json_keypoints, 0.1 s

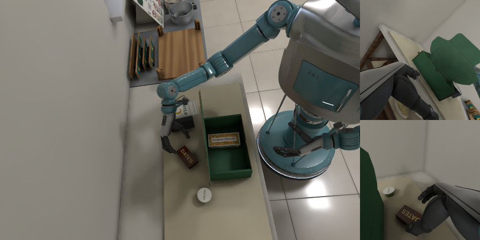R 641 -291 102, -3 62 -79, 100 2 -2, 67, tips 15 6 124, 21 88 126, 4 88 125. L 342 -4 67, 9 -99 -9, -96 -11 24, 96, tips 15 12 123, 21 -106 124, 4 -106 125. Base. Camera 838 102 1001, -26 -45 -85, -69 71 -16
{"right": {"points": [645.3, -365.4, 196.1, 597.7, -292.2, 103.0, 684.8, -290.2, 100.8], "thumb": [14.8, 5.8, 124.3], "index": [21.1, 87.7, 125.5], "middle": [4.0, 88.0, 125.2]}, "left": {"points": [330.7, 114.6, 78.2, 285.8, -10.9, 81.2, 397.8, 2.0, 53.6], "thumb": [15.2, 11.9, 123.1], "index": [21.2, -105.6, 124.3], "middle": [4.1, -106.1, 125.3]}, "base": [0.0, 0.0, 0.000]}

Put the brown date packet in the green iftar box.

{"right": {"points": [657.4, -353.6, 173.2, 609.1, -281.3, 79.7, 695.8, -274.8, 80.4], "thumb": [14.9, 5.9, 124.3], "index": [21.1, 87.1, 125.5], "middle": [4.1, 87.4, 125.2]}, "left": {"points": [330.8, 114.6, 78.1, 285.8, -10.8, 81.1, 397.7, 2.0, 53.6]}, "base": [0.1, 0.1, 0.000]}
